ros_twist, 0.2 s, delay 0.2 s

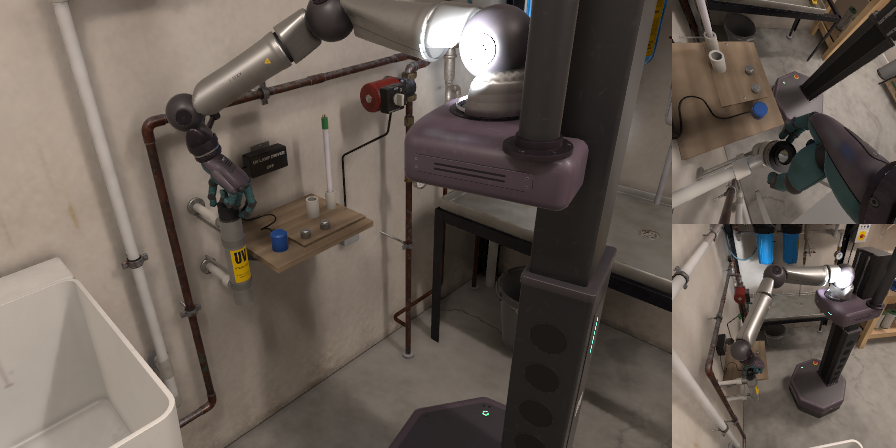R 609 138 154, 34 5 -94, -84 -43 -33, 54, tips 15 12 125, 23 82 126, 7 82 126, -10 40 66, -21 40 59. Base. Camera -236 842 663, 54 -70 -47, -81 -58 -6

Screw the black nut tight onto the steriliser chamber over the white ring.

twist: {linear: {x: 0.003, y: 0.001, z: 0.000}, angular: {x: -0.01, y: 0.01, z: 2.03}}
gripper: {position: 0.054}
thumb: {thumb_x: 0.000, thumb_y: 0.000, thumb_z: 0.000}
index: {index_x: 0.000, index_y: 0.000, index_z: 0.000}
middle: {middle_x: 0.000, middle_y: 0.000, middle_z: 0.000}
ring: {ring_x: 0.000, ring_y: 0.000, ring_z: 0.000}
little: {little_x: 0.000, little_y: 0.000, little_z: 0.000}
cmd_vel: {linear: {x: 0.000, y: 0.000}, angular: {z: 0.00}}
